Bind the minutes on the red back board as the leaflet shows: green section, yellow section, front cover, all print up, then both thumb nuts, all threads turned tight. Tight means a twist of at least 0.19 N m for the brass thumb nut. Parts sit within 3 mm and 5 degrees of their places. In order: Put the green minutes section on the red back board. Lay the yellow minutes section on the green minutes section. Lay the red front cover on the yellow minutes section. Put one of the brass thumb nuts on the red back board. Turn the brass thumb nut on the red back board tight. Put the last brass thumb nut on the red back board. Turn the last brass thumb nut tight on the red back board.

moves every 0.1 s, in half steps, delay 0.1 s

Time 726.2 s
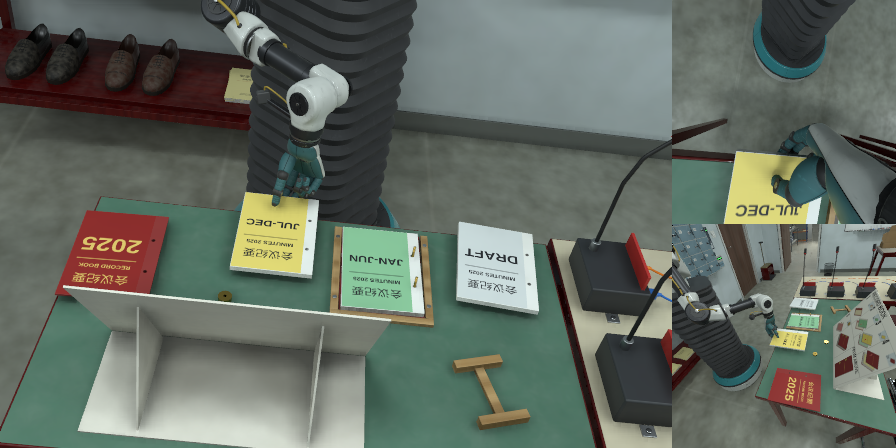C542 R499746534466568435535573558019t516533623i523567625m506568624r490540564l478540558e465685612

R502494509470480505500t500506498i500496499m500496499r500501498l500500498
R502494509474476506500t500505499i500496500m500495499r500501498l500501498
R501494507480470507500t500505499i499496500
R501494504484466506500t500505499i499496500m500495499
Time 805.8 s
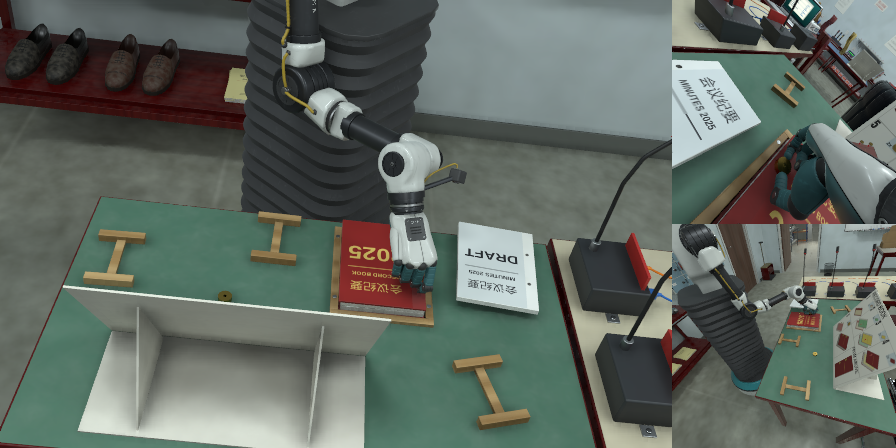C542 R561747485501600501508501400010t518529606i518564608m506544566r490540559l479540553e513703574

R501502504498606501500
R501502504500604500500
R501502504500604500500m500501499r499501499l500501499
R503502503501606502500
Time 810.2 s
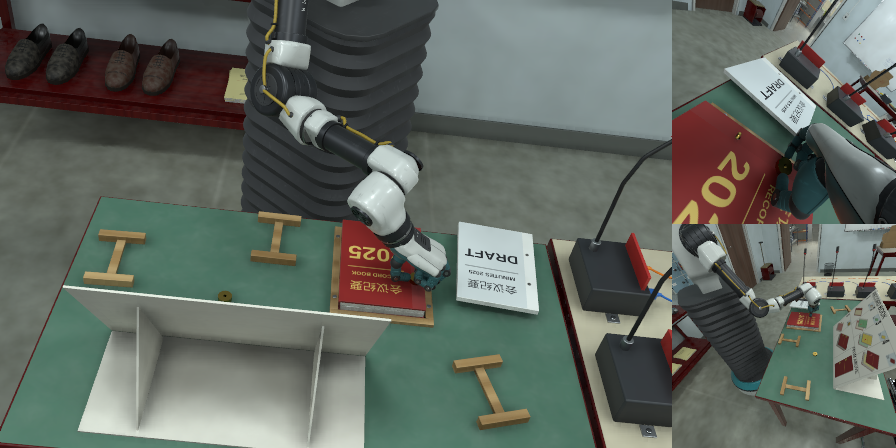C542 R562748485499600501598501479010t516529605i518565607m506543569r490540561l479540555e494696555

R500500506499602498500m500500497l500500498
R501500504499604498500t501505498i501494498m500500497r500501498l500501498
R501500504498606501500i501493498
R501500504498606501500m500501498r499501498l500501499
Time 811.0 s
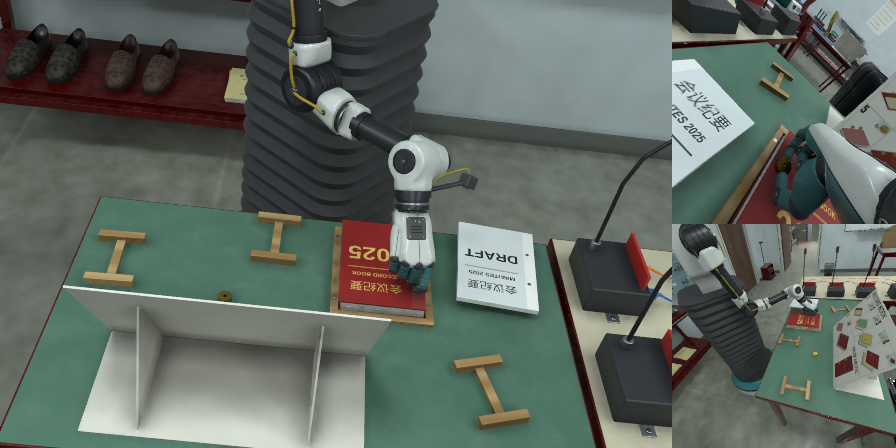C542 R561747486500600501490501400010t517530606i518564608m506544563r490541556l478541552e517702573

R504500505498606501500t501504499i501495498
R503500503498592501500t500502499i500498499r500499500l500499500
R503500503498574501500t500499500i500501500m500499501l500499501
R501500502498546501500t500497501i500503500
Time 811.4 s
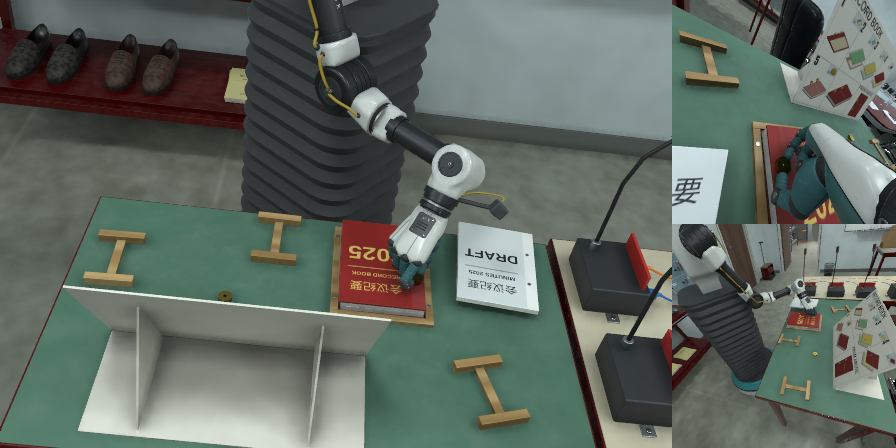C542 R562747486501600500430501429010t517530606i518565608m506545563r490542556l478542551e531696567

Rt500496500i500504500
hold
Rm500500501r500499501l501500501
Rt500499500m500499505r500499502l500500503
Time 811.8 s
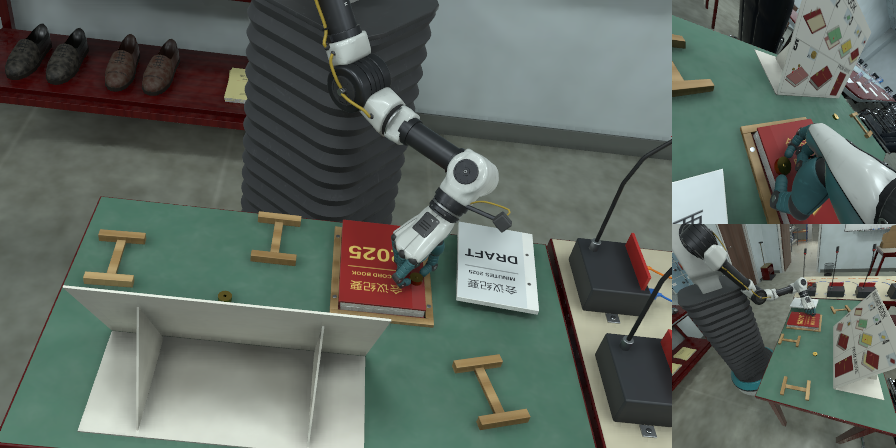C542 R562747486500600500421500439016t517526606i518569608m506544564r490541556l478541552e533694566

R501500502500488500500i499500500m500499507r500499506l500500503
R500502500500466500500m500499507l500499503
R498502501500438500500m500500505l501497504
R500502500500416500500m500501503r500500502l501498503
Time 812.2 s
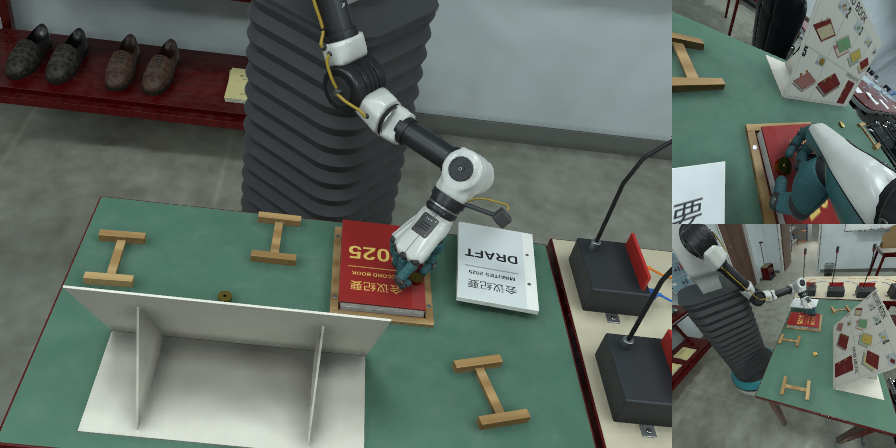C542 R562747486500600500436500423016t517525606i517569608m506543572r490540562l478540556e528697569

R500502500500400500500r500500502l501499503
R500502500500396500500m500500501r500500502
R499502498499394498500r500500502
R502502499500394497500i500501500
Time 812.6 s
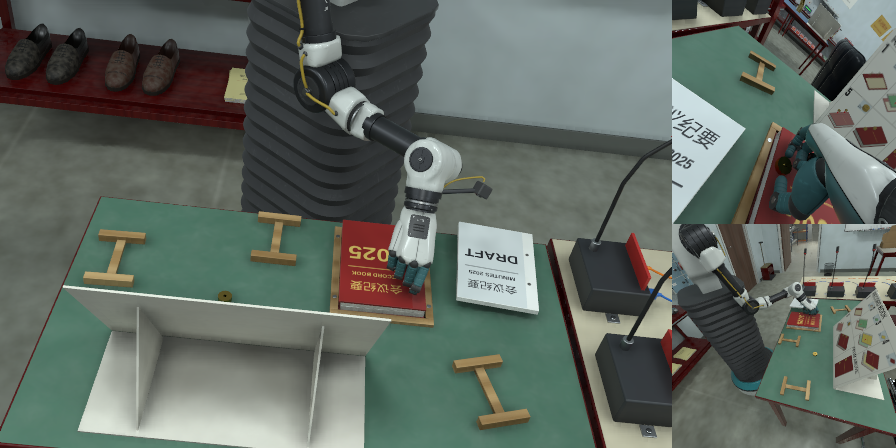C542 R562747486499600500503500400016t517525606i517569607m506543574r490540565l479539559e512703574

R502502499502394499500
R503502500502394499500
R503502500502396499500
R503502500500398497500i500500501
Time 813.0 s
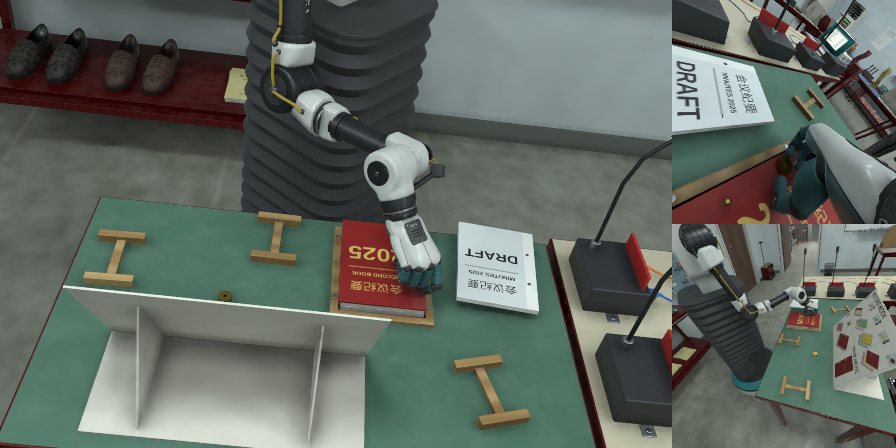C542 R562748485499600500570501428016t517525606i517569607m506543574r490540565l479539559e498701566

R506502500502400499500
R504502502502400499500
R504502502502398499500t501505500i500495500m500500501r500500501l500500501
R501500502502398499500
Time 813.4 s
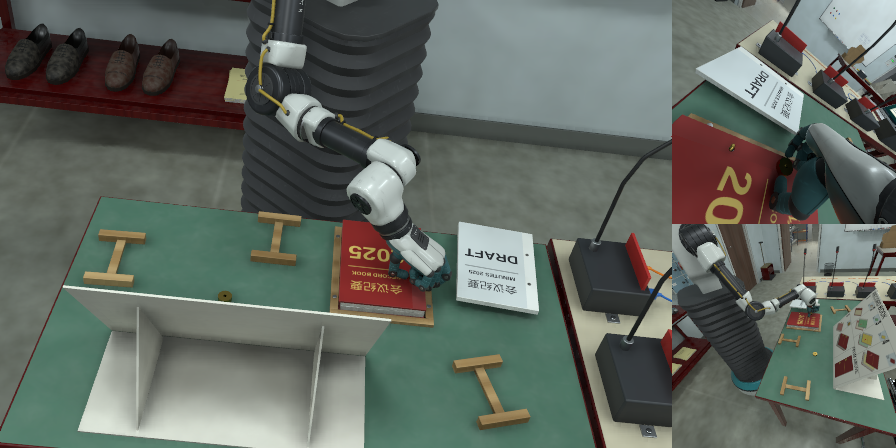C542 R562748485499600499600501491015t517526606i517569608m506543574r490540565l479539559e496694551

R503500500503400500500i500500499
R503500503503414500500t500498500i501498499
R502500506503438500500t499500499i501495498m500500499r500500499l500500499
R501500504502480499500t499502498i501491497m500500497r500500497l501500497
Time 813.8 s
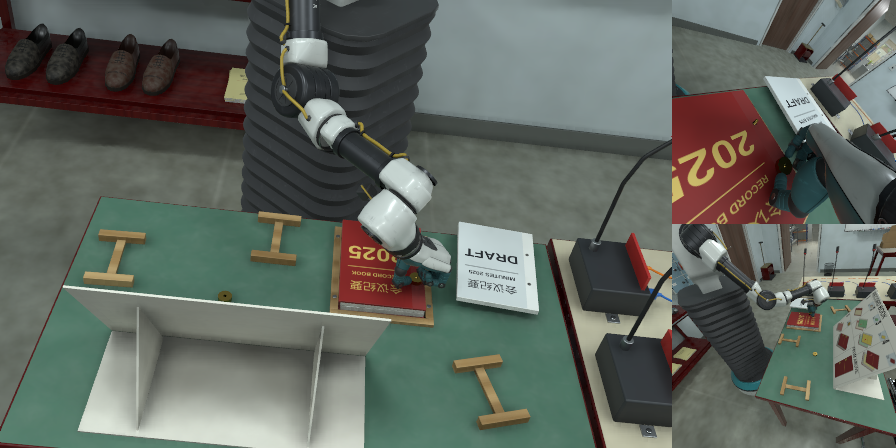C542 R563748485500600500587500549015t518527606i517569608m506543574r490540566l479539560e509686540

R497500503501516502500t500503499i501493498
R494500502501538502500t500504499i501493497m500500497r500500497l501501497
R496500501500546500500t500505499i501492497m500500497r500500497l501500497
R496500501500542500500m500500497r500500497l500500497
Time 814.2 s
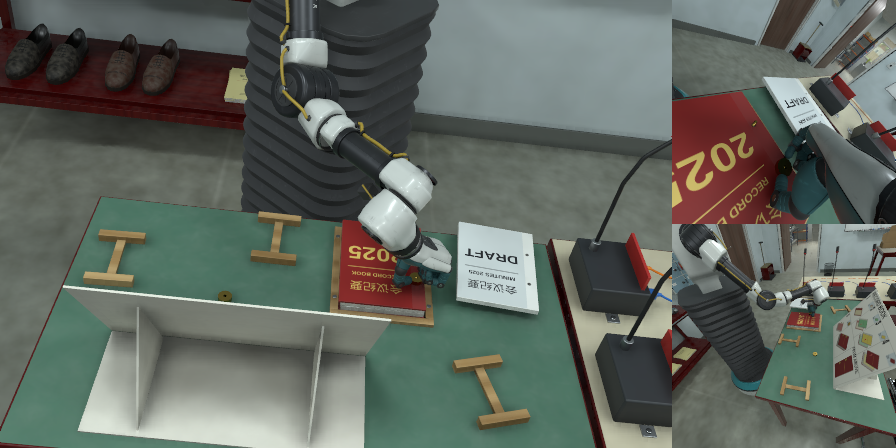C542 R563748485500600500595500532013t516527606i517567608m506543570r490540562l479539556e504689543

R497500503500534500500m500500497r500500497l500500498
Rt502504499m500500497r500500497l500500498
Rm500500497l500501498
Rm500500497r500501498
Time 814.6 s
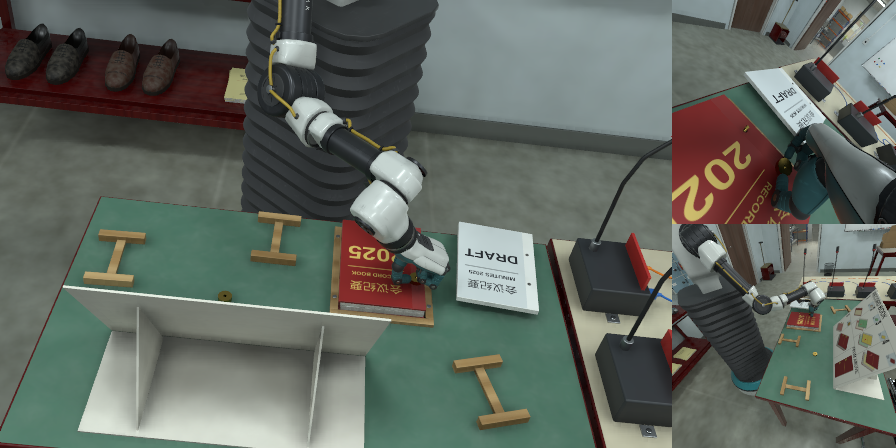C542 R563748485500600500598500518012t516528606i517567608m507543567r491540558l479539553e500691546

Rt502504498m500500497l500501499
Rt502505498i501493497m500501498l500501499
R497502503498520501500t503512495i503487493m500501500r499502500l500501500
R497500503498534501500t504520491i504479488
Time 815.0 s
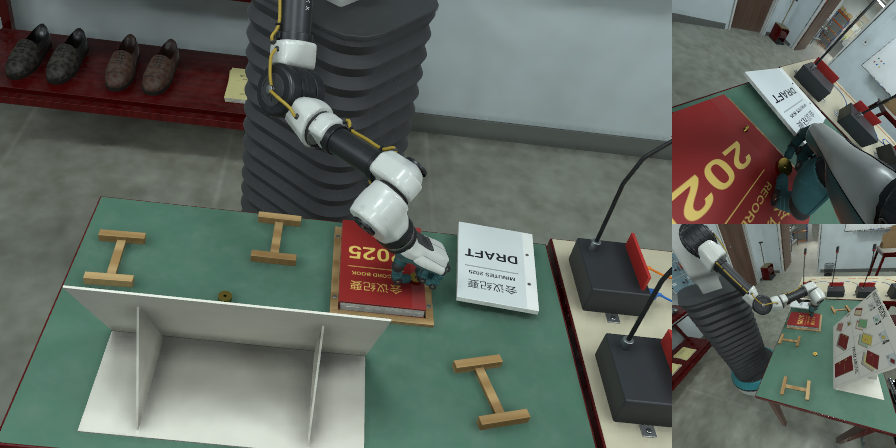C542 R563748485500600500599500514012t516528606i517567608m507544564r490541557l478541552e499691546

R497500503500526500500t504522489i505477486m500501500r499501499l500501500
Rt504523488i503476485m500500499r500501499l500501499
Ri503475485m500500499
R501500502500500500500t505523488m500500499r500501499
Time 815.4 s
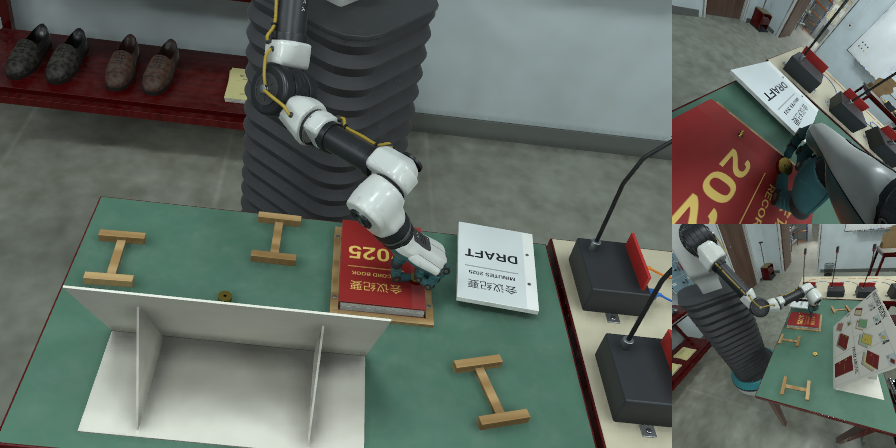C542 R563748485500600500600500503012t516529606i519567608m507545564r490543557l478542551e497693548

hold
hold
hold
hold
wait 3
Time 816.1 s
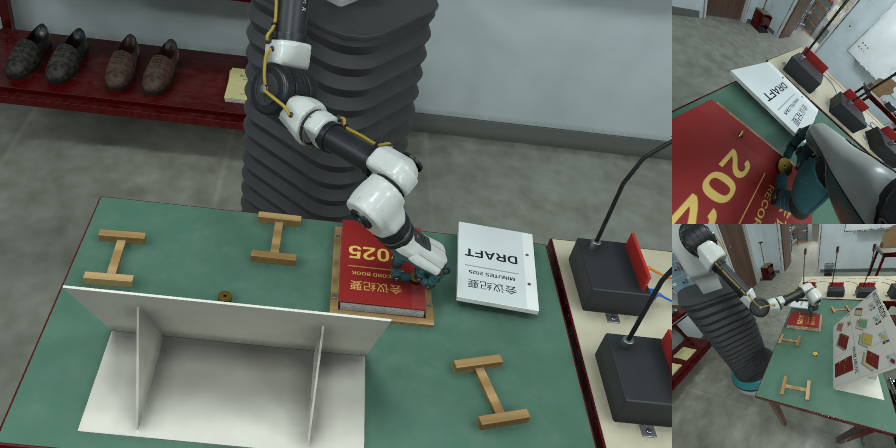C542 R563747485500600501600500503012t517529606i518566609m507545563r490543556l478542551e497693548

hold
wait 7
Rt505524487
hold
hold
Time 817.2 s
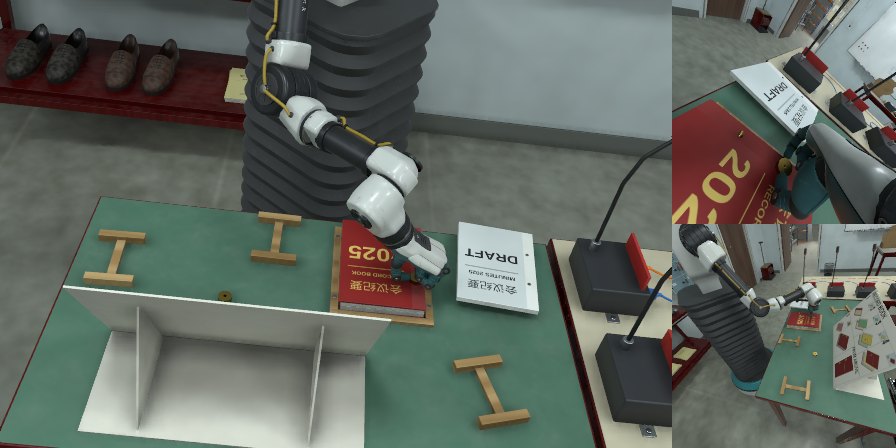C542 R563747485500600501600500503012t517529606i518566609m507545563r490543556l478542551e497693548

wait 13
Rt506524487
hold
hold
hold
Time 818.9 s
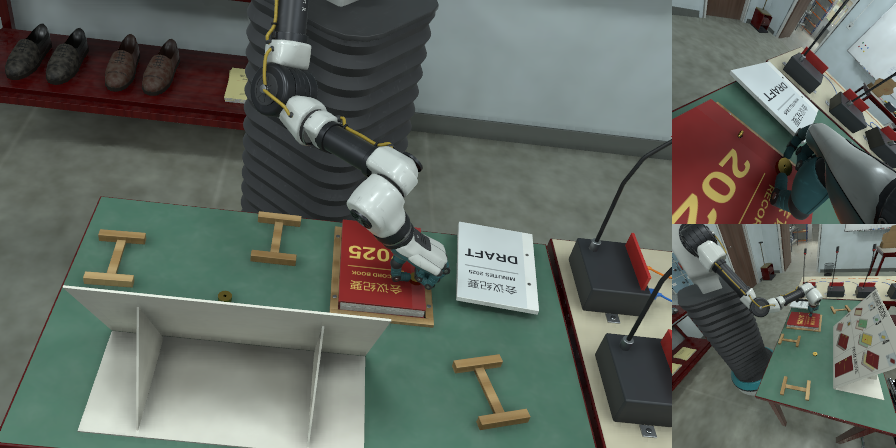C542 R563747485500600500600500503012t517529606i518566609m507545563r490543556l478542551e497693548

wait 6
R498502501500524500500
R498502501500550500500
R497502503498574501500i504476484
R498502501498590501500t506524487i504479487
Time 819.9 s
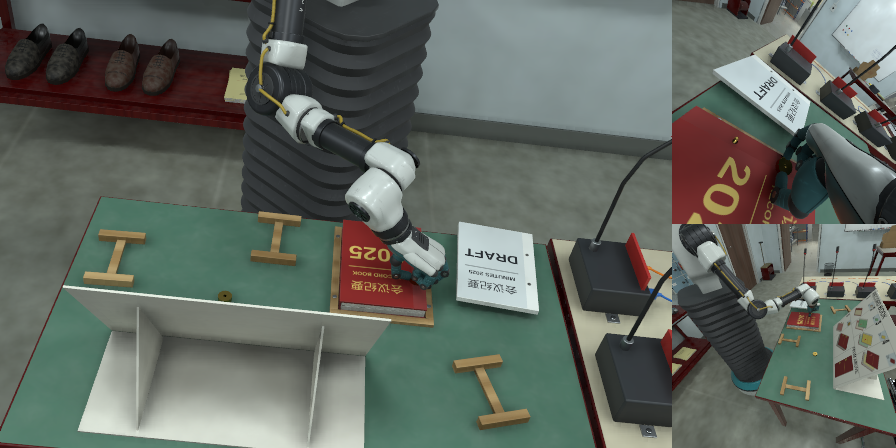C542 R562747485500600500597500474009t519530606i518564607m507545563r490543556l478542551e494696554

R498502504500598500500t504524487
R498502504500598500500
R500504503500600500500
R500504503498600501500
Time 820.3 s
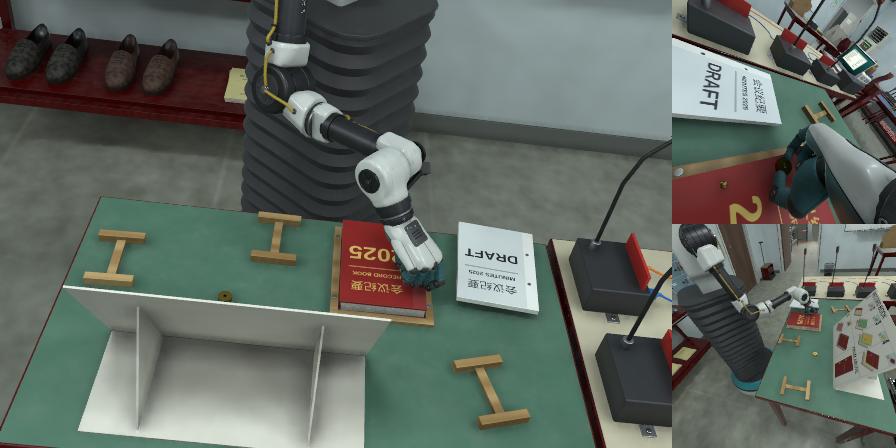C542 R562747485500600501558501419009t520530607i518564608m507545563r490543556l478542551e499702568

R500504503498600501500
R501504504498598501500
R501504504498598501500
R501504504498600501500
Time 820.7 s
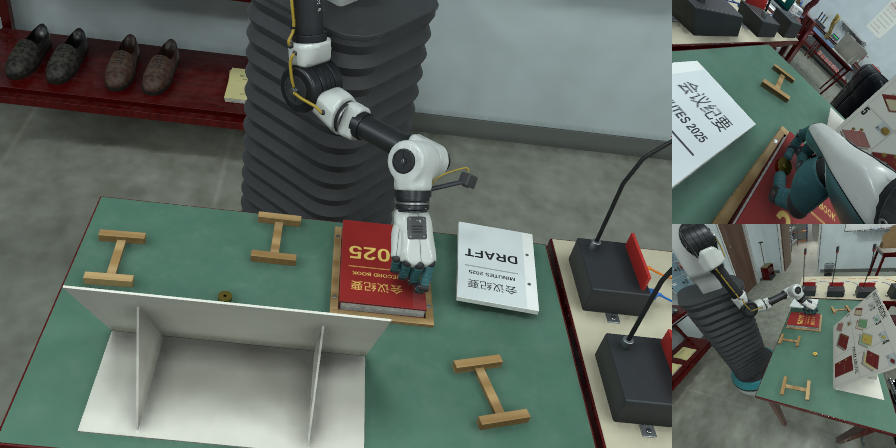C542 R562747486501600501493501400009t520530607i518564608m507545563r490543556l478542551e514702574

R501504504498600501500
R501504504498596501500
R501504504500584503500
R500504506501566502500
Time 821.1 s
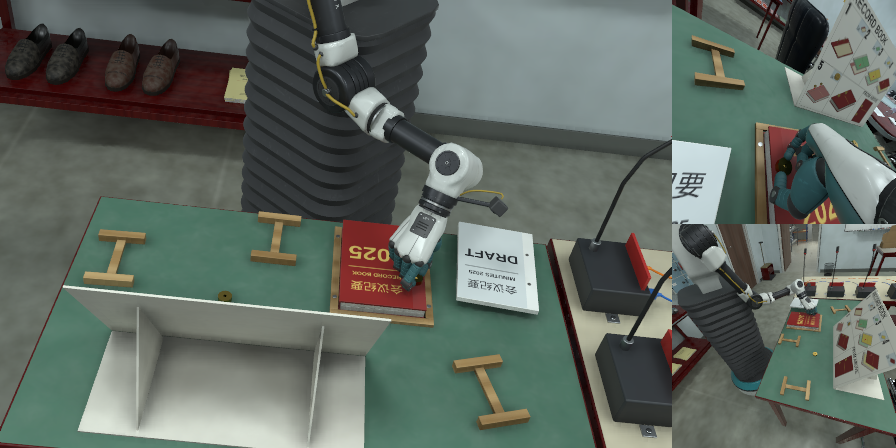C542 R562747486500600499434500425010t518530607i518564608m507545563r490543556l478542551e529697569

R498502504501538502500
R498502504500516500500
hold
hold
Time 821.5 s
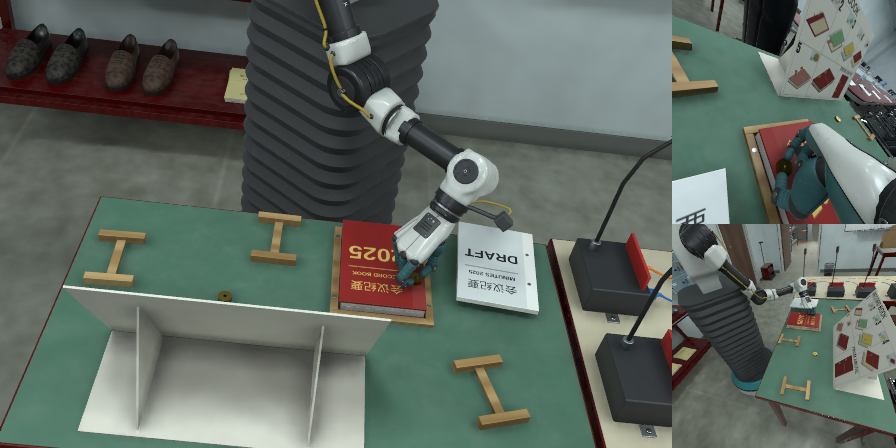C542 R562747486501600499422500437010t517530607i518564608m507545563r490543556l478542551e532694566

Rt504519490i503483491
Rt501507497i501494497
Rt500499500i500501500
Rt500497500i500503500
Rt500495501i499505500
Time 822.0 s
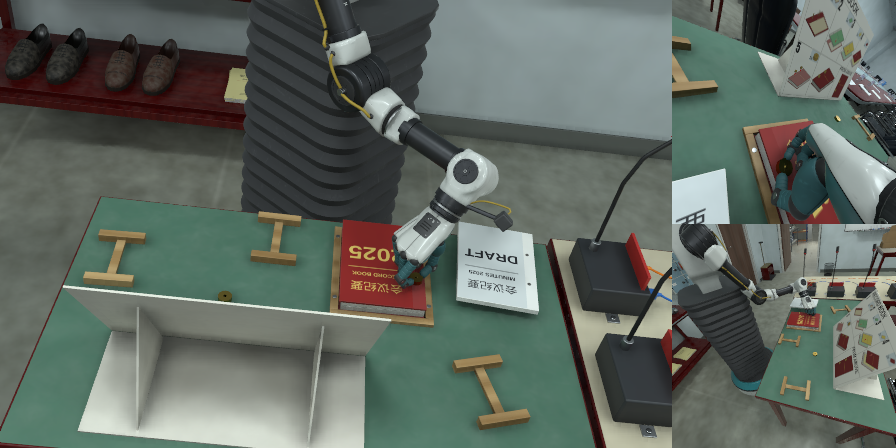C542 R562747486500600500422500438012t516528607i518565608m507545563r490543556l478542551e532694566

hold
Rt500498500
R501502502
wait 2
R501502502500476500500
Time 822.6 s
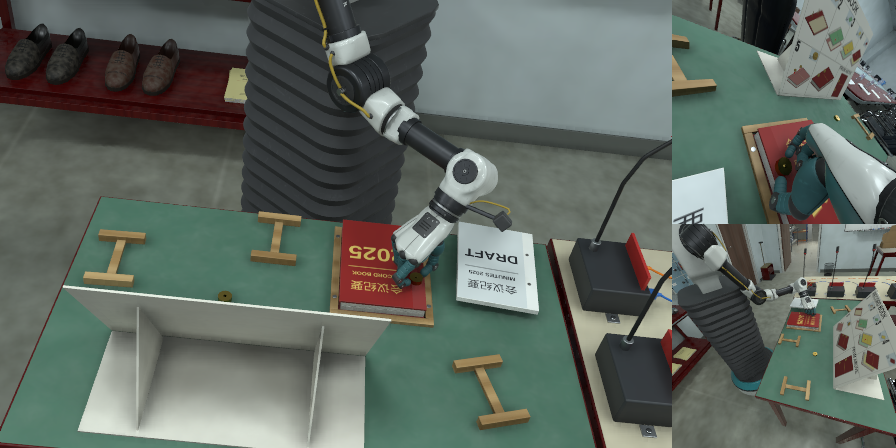C542 R562747486500600500422500438017t516525607i517569608m507545563r490543556l478542551e532695566

R500502500500448500500
R498502501500422500500m500500502r500499501l500499501
R498502501500404500500
R500502500500396500500i500501501
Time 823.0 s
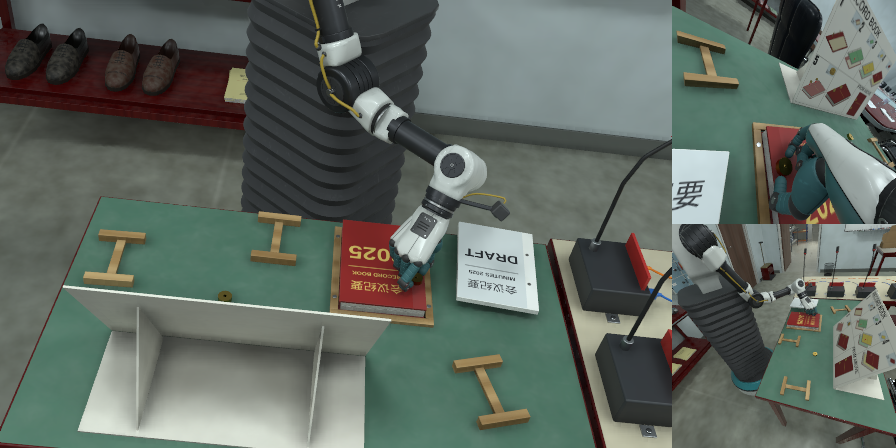C542 R562748486500600500453500412017t517525607i517569608m507545564r490543557l478541552e522700572

R500502500499398498500t501505499i501495500m500499510r500498509l501498508
R502502499499410498500
R501502502499430498500
R501500502499460498500t500501500i500501500
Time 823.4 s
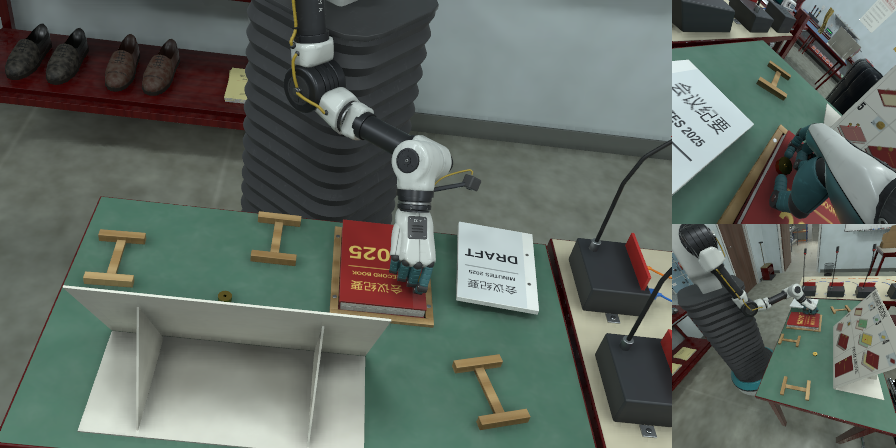C542 R562748486500600500518500402011t517528606i518565608m507544573r490540565l479539559e508703573

R501500502499484498500t500499499i500498499
Rt500502498i501495498m500500497r500500498l500500498
R501502502500500500500t500504498i501493498r500500497l501500497
Rm500500497
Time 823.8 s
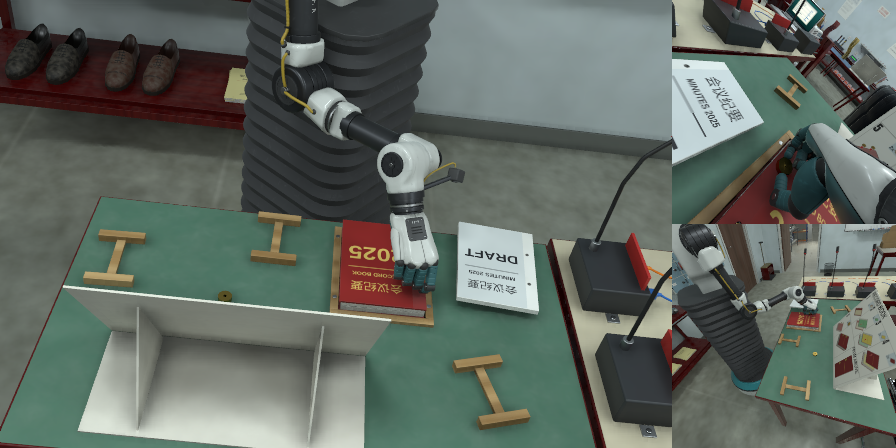C542 R562748485501600500530499404011t518529605i518565607m507544573r490540565l478539559e506703573

Rt500505499i501493498m500500497r500500497l501501497
Rm500500497r500500497
R500502503500520500500t501511496i502488494m500500497l500500498
R500502503500552500500t502519491i504481489m500500497r500500497l500500498
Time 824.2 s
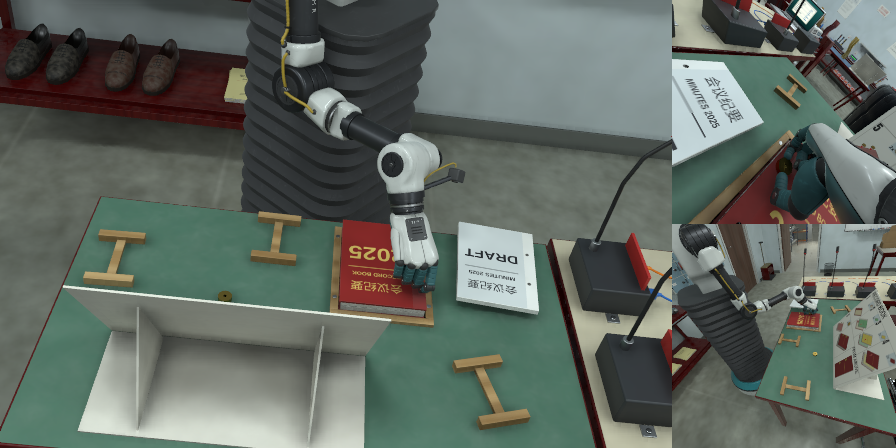C542 R562747486501600500528500404010t517529606i518564608m507544569r490540561l479540555e507703573

R500502503501578502500t503523488i505477486m500500497l500500498
R498502504500588503500t505524487i505476485m500500497r500501497l500501498
R497502505498572501500m500500497l500501498
R495502504498540501500t508524487m500501498
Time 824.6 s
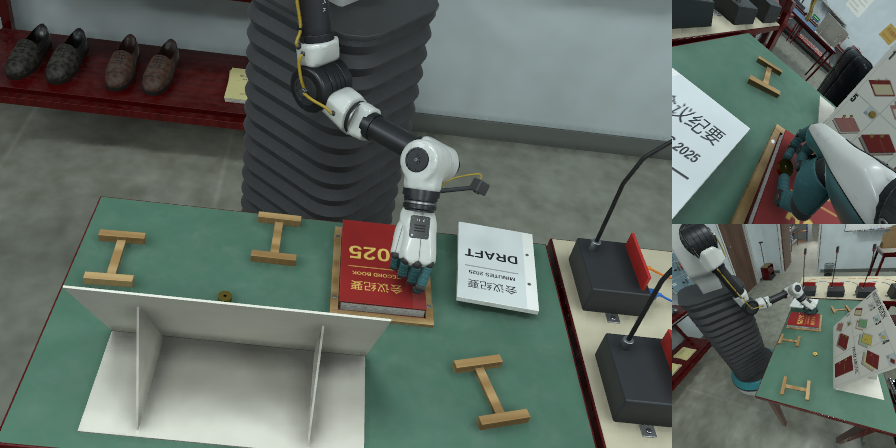C542 R563747486500600500477500403009t512530606i519564608m507544565r490541558l479540553e519701574

Rm500501498r500501499l500501499
hold
R495504504
Rt508519491i502481489r500501499
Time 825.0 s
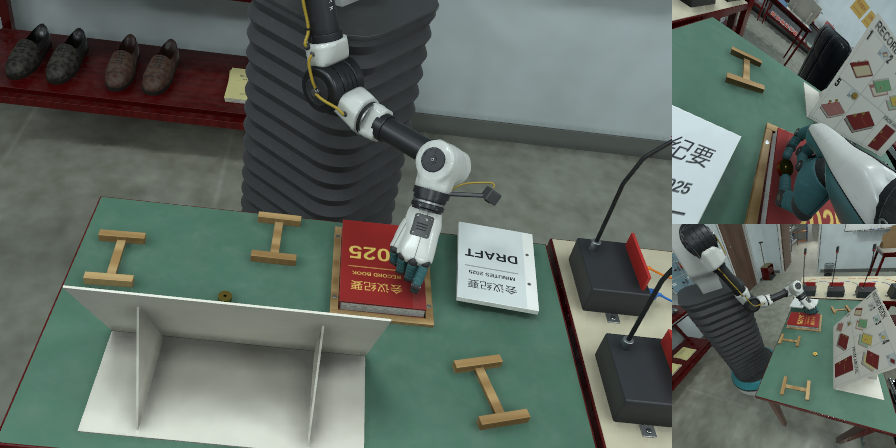C542 R563747486500600499468499405010t511530606i519564608m507545563r490542556l478542551e521701573

Rt503507497i500493497r499500500
Rt500499500i500501500r500499500
Rt500496500i500503500
Rt499494501i500505500
Rt499496500
hold
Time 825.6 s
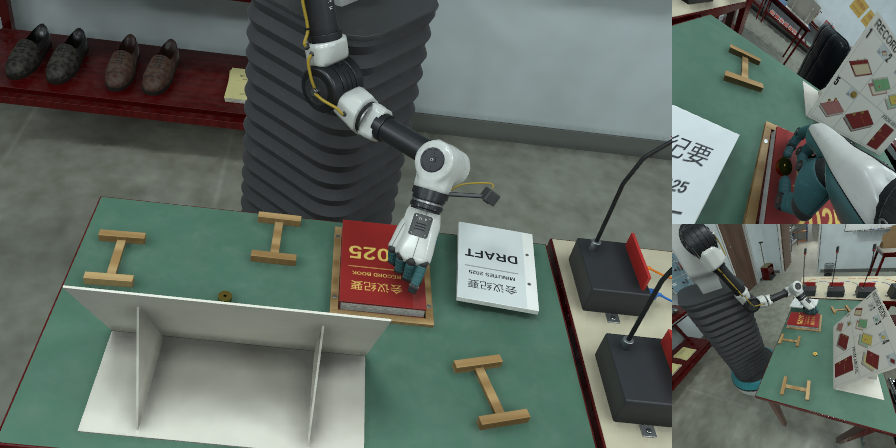C542 R562748486500600499467499406016t511525607i519567608m507545563r490541557l478542551e520701573

Ri500502501
Ri499502501
hold
Ri499503501
hold
Ri500502501
hold
R500502500500490500500
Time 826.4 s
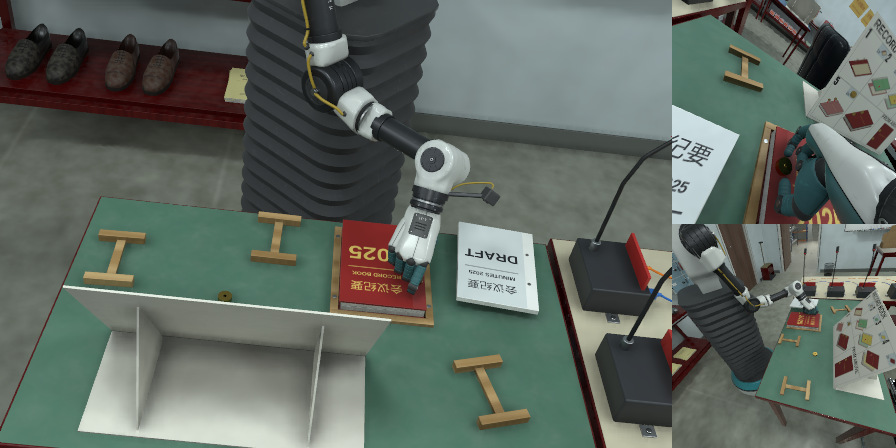C542 R562747486500600499467499406018t510525606i519570608m507545563r490541557l478542551e520701573

R500502500500472500500
R500504500502450499500i501501501
R501504502502432499500
R501502502500430500500t507504500i499495500m500499512r500499509l501497508
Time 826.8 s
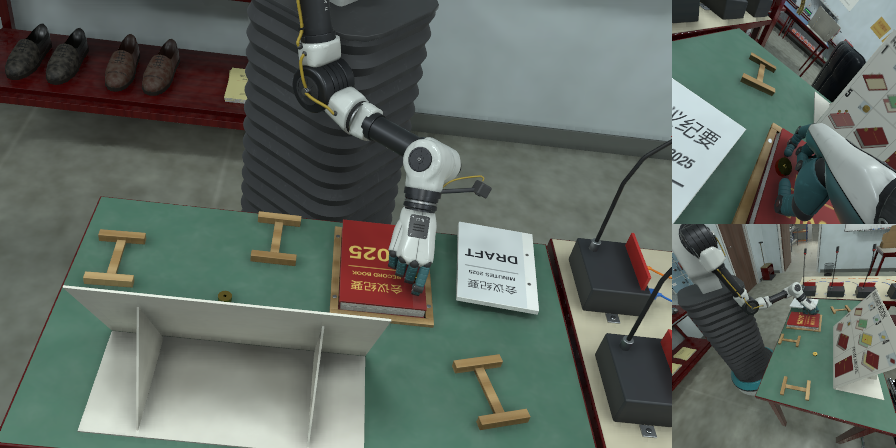C542 R562747486500600500498500400018t510525606i519570608m507545563r490541557l478542551e513703574

R504504502500438500500
R503504500500458500500t506504500i499494499
R501502502500480500500i500495500
Rt500497500i499499500
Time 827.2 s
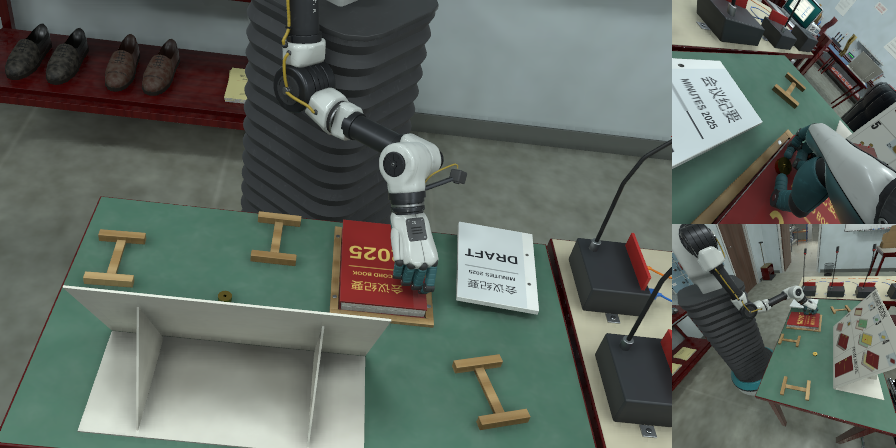C542 R562748485500600500529500404011t517528607i518565608m507544574r490540565l479539559e506703573

Rt500500499i500498499m500500499
Rt500503498i501496497m500500497r500500497l500501498
Rt500505498i501494497l501500497
Rm500500497r500500497l501500497
R501500502500506500500t501507498i502491497m500500497r500500497l501500497
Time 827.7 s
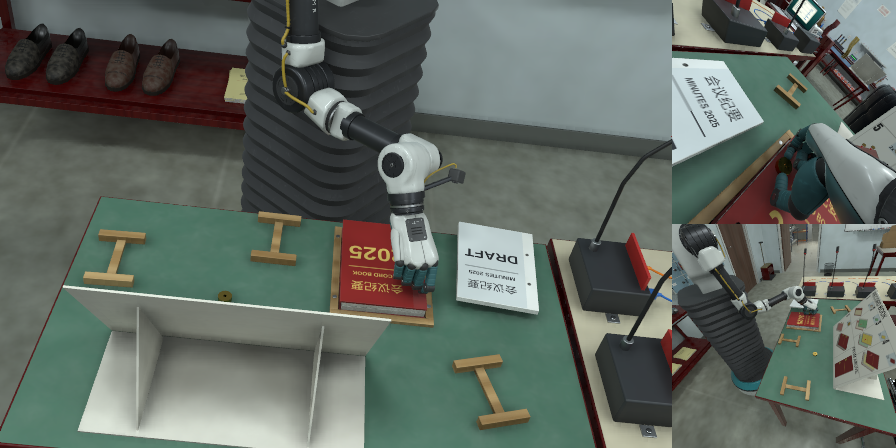C542 R562748485500600500529500404010t517529605i518564607m507544572r490540563l479539557e506703573

R500500503500534500500t502514495i503484493m500500497r500500497
R500502503500566500500t503522489i505478487m500500497r500500497l500500498
R501502504500586500500i504478486m500500497r500501497l500501498
R501502504498584501500t505524488i505477486m500500497
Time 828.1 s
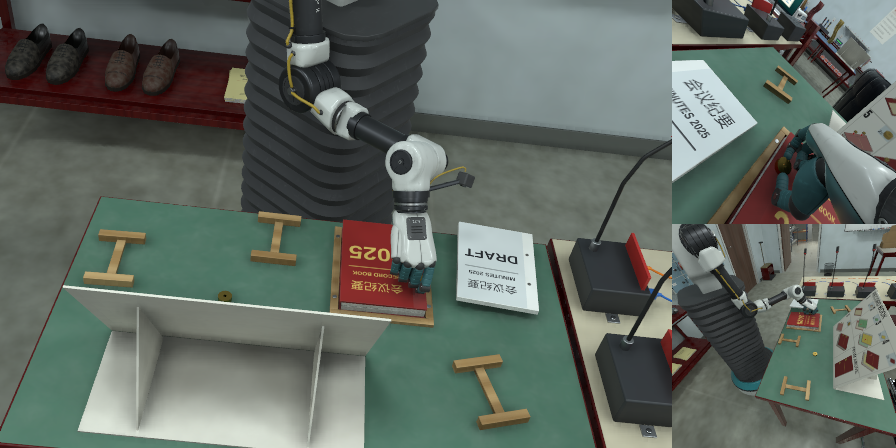C542 R562748486501600500499500400009t514529606i518564608m507544568r491540560l479539554e515702574

R501502504498556501500t507523487m500500497l500501498
Rt509523487m500500497r499501498
Rl500501499
hold
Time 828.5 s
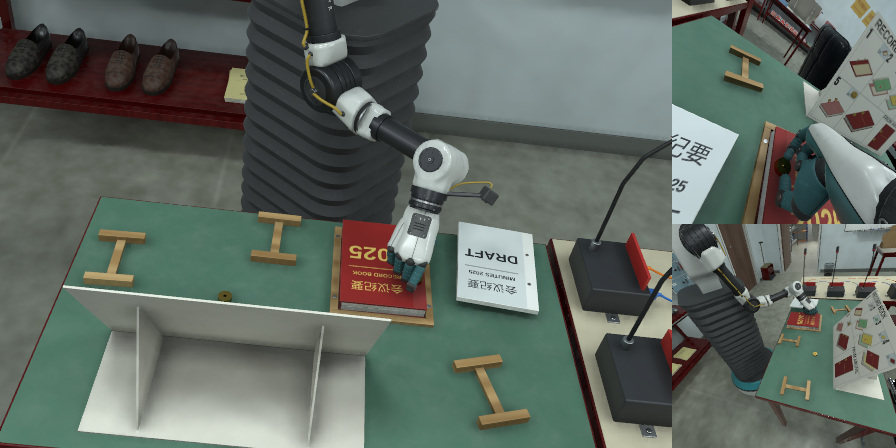C542 R562747486500600499468500405008t512530606i518563608m507544564r490541557l479540552e520701573

Rt510523486m500501499r500501499l500501499
Rt505512494i502487494
Rt499500500i500499500m500500501r500499500l500499500
Rt499497500i500502500m500499501r500499501l500499501
Rt499495501i499504500
R503502500t501494500i499506500m500499502r500500502l501500502
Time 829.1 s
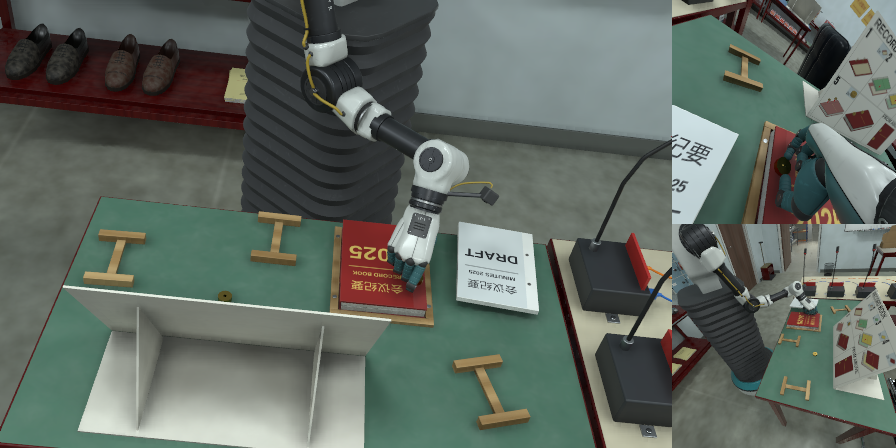C542 R562748486500600500467500405012t511528607i517565608m507544564r490541557l478541552e520701573

Rt504496500i500506500m500499506r500499504l501498503
Rt505498500i499505500m500500506l501499505
Rt504500500m500500506r500500506l500499504
Rm500500505l500499503
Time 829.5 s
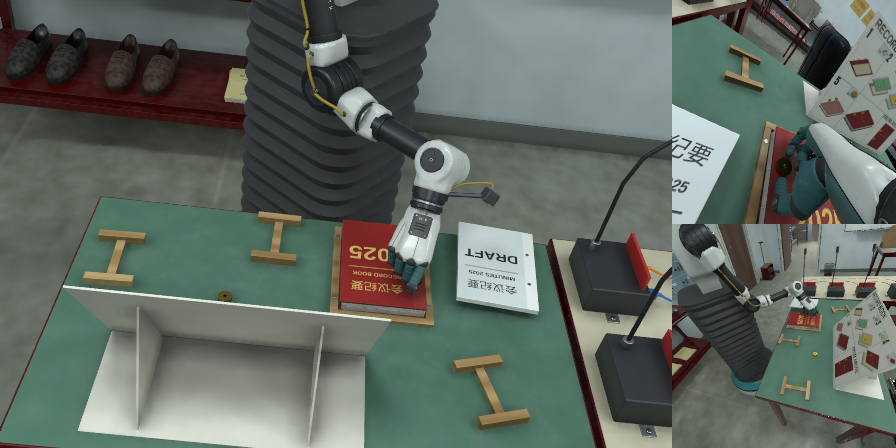C542 R562748486500600500467500405018t516524607i517571607m507543571r490540562l479539557e520701573

Ri500501500l500500502
Rt501503499i500498499r500500502l500500502
Rt501506498i501494498m500501498r500500499l500501499
Rt501509497i501491497m500500497r500500497l501501497
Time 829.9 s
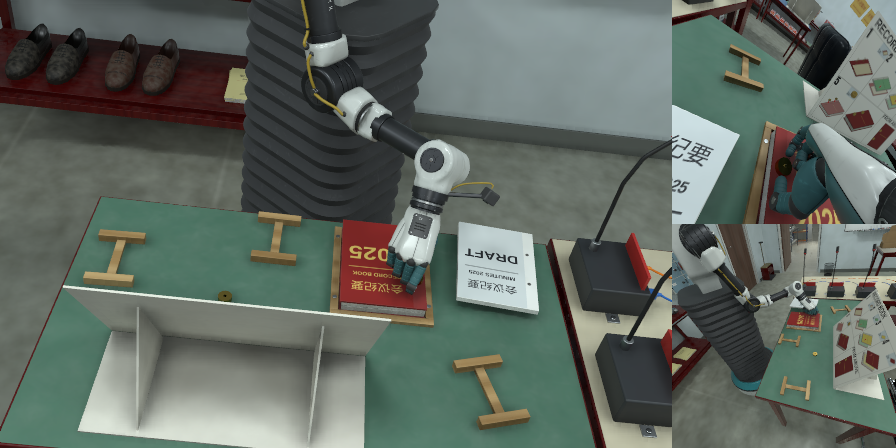C542 R562748486500600500467500405014t517527606i517569606m507543573r490540565l478539559e520701573

Rt501509497i501492497r500500498l501500498
R500492500t500505498i500497499l501500500
R500482500t500498500i499503501m500500502r500500502l500500502
R500468500t500494501i499506502m500500503l500500502
